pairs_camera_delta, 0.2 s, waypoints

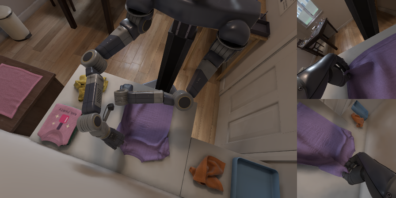R -169 199 714, -26 31 91, 86 50 7, 3, tips 17 40 123, 21 58 125, 4 57 125, -12 53 122, -27 55 109. L -123 -23 902, -7 41 91, -9 91 -41, 7, tips 16 -39 122, 21 -60 124, 4 -63 124, -12 -61 121, -28 -63 109. Base. Camera 1615, 7 -41 -91

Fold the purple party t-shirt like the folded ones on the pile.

R: position x=+0 y=+0 z=+0 grip=-3 thumb thumb_x=+0 thumb_y=+6 thumb_z=-2 index index_x=+0 index_y=-5 index_z=-1 middle middle_x=+0 middle_y=-1 middle_z=-1 ring ring_x=+0 ring_y=+0 ring_z=+0 little little_x=+0 little_y=+0 little_z=+0 | L: position x=+0 y=+1 z=+1 rotation rx=-0.2 ry=+0.0 rz=-0.1 grip=-6 thumb thumb_x=+0 thumb_y=-2 thumb_z=-1 index index_x=+0 index_y=+3 index_z=-1 middle middle_x=+0 middle_y=+2 middle_z=+0 ring ring_x=+0 ring_y=+2 ring_z=+0 little little_x=+0 little_y=+2 little_z=+0 | base forward=+0 left=+0 turn_left=+0.0
